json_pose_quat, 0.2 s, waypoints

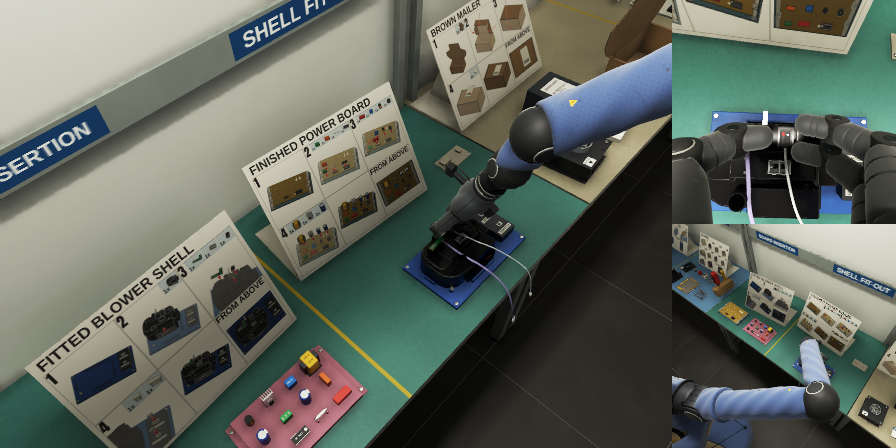R 624 -665 899, 38 -15 -91, -36 -93 0, 19, tips 0 -22 160, 15 20 160, -15 18 160. Base. Camera 481 75 1804, 32 -54 -78, -90 -43 -7
{"arm": {"position": [0.624, -0.665, 0.899], "rotation": [0.041, 0.960, -0.181, 0.208], "gripper": 0.019, "thumb": [0.000, -0.022, 0.160], "index": [0.015, 0.020, 0.160], "middle": [-0.015, 0.018, 0.160]}, "base": [0.000, 0.000, 0.000]}

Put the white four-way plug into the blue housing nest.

{"arm": {"position": [0.600, -0.662, 0.913], "rotation": [0.056, 0.948, -0.248, 0.192], "gripper": 0.028, "thumb": [0.000, -0.026, 0.159], "index": [0.015, 0.024, 0.160], "middle": [-0.015, 0.024, 0.160]}}
